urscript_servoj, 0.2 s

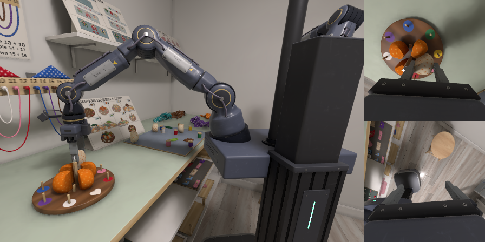R joints 9 7 -2 88 -20 82 -8, 408 -367 372, 0 0 -100, 0 -100 0, 110. L joints 80 37 -25 73 21 55 -12, 20 723 110, -1 0 -100, 100 9 -1, 48. Torso joints 576. Base. Camera -573 421 378, 97 -12 -23, -11 -99 3
servoj([0.1528, 0.1247, -0.0351, 1.5316, -0.3429, 1.4275, -0.1478]) # right
rq_move(0) # right
servoj([1.3895, 0.6375, -0.4394, 1.2721, 0.3670, 0.9525, -0.2081]) # left
rq_move(143) # left
set_torso([0.576])
set_base([0.000, 0.000, 0.0000])

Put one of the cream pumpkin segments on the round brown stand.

servoj([1.3973, 0.6654, -0.4302, 1.2756, 0.3783, 0.9199, -0.2175]) # left
rq_move(166) # left
set_base([0.000, 0.000, -0.0005])
